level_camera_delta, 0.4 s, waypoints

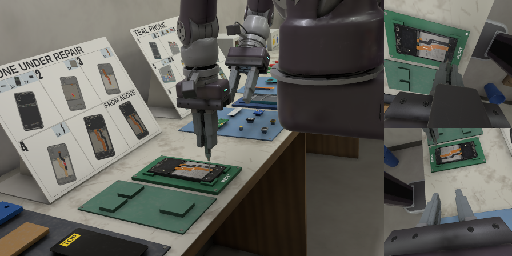R 84 310 1053, -33 75 -58, -88 -1 48, 32. L -1 337 857, 0 100 1, 89 0 -45, 12. Base. Camera 428, -3 34 94, 100 9 0

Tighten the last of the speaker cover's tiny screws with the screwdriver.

R500500500500499500500 L497500495500397500488 B500500500
